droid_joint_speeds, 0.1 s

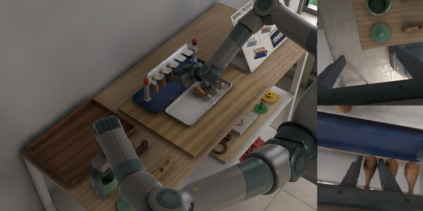R joints 95 20 -129 100 -158 63 -63, 784 -104 86, 83 -1 -56, -1 100 -2, 40. L joints -24 110 21 110 106 -81 26, 479 523 242, 0 0 -100, 0 -100 0, 128. Torso joints 755. Base. Camera -166 1007 1415, 47 -51 -72, -75 -66 -3

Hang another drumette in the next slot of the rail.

[0.01, 0.01, 0.00, 0.05, -0.01, 0.04, 0.01, 0.69, 0.00, 0.00, 0.00, 0.00, 0.00, 0.00, 0.00, 0.00, 0.000, 0.000, 0.000, 0.00]
